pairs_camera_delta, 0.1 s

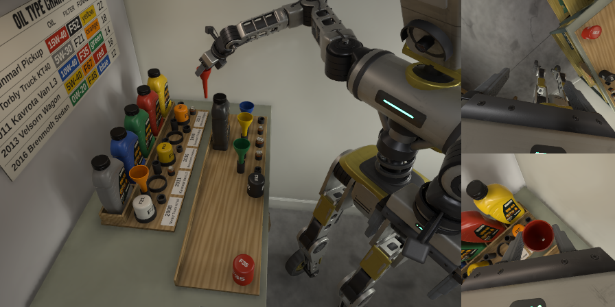R -105 -329 1177, -50 29 81, 61 -54 57, 56. L 277 169 485, 0 72 69, -50 -60 62, 110. Base. Camera 812, 0 -72 -69

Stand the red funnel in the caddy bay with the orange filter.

R: position x=-47 y=-2 z=+9 rotation rx=-0.1 ry=-12.2 rz=-11.1 grip=-5 | L: position x=+0 y=+0 z=+0 | base forward=+0 left=+0 turn_left=+0.0
